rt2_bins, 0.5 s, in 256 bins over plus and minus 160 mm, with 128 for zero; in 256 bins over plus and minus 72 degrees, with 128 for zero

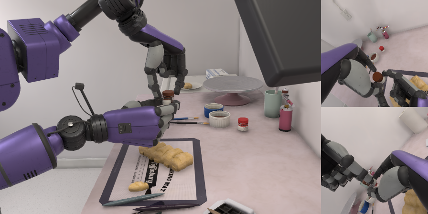R 623 580 179, -26 97 0, 97 26 0, 16, tips 26 53 217, 26 113 218, 12 78 110, -17 75 98, -39 73 89. L 619 588 222, -1 0 -100, -10 -100 1, 32, tips 27 -41 218, 26 -123 220, 11 -76 124, -17 -70 112, -37 -68 100. Camera 1373 -77 506, -73 61 -32, 65 75 -6

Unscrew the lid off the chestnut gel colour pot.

0 128 128 128 128 128 128 254 128 128 128 128 128 128 128 128 128 128 128 128 128 128 128 128 128 129 128 127 56 207 128 128 128 128 128 128 128 128 130 128 128 129 129 128 130
